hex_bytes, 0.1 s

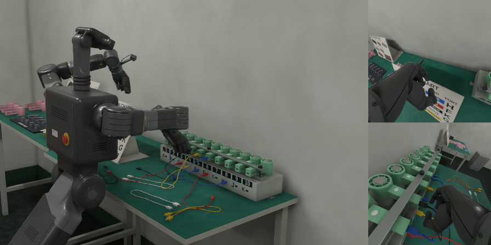R 12 675 2081, 28 94 22, 62 0 -78, 11, tips 16 28 107, 18 65 108, 7 43 68, -10 42 59, -22 41 53. L -273 454 2360, 28 95 -12, -4 -11 -99, 11, tips 18 -28 107, 17 -65 108, 7 -44 74, -10 -40 66, -21 -39 60. Base. Camera 776, 0 25 97, 100 -1 0

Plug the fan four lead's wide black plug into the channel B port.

800800800800800800E3E80E7FB807800800800800808811800800800800800800800800800800800800E13800800800800800800800800800800800800800800800800800800
